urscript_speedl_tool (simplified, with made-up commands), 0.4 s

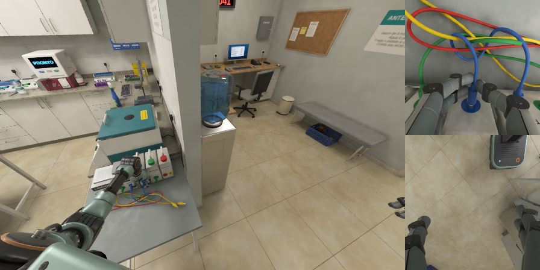R 559 353 119, 0 100 0, -97 0 26, 126, tips 0 -75 146, 12 74 147, -12 74 147. L -363 779 438, -1 100 4, -93 0 -36, 2, tips 0 11 145, 12 -5 145, -12 -11 146. Base. Head 15 40. Camera 1655, 0 64 77, 100 0 0

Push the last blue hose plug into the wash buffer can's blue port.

right: speedl(in_tool([0.002, -0.002, 0.000, 0.00, 0.00, 0.00]), a=5)
right: rq_move(0)
right: set_thumb([0.000, 0.000, 0.000])
right: set_index([0.000, 0.000, 0.000])
right: set_middle([0.000, 0.000, 0.000])
left: speedl(in_tool([-0.026, -0.001, -0.003, 0.01, 0.07, 0.00]), a=5)
left: rq_move(255)
left: set_thumb([0.000, -0.015, -0.013])
left: set_index([0.000, 0.013, -0.008])
left: set_middle([0.000, 0.015, -0.008])
set_base([0.000, 0.000, 0.000])
set_head([0.00, 0.00])
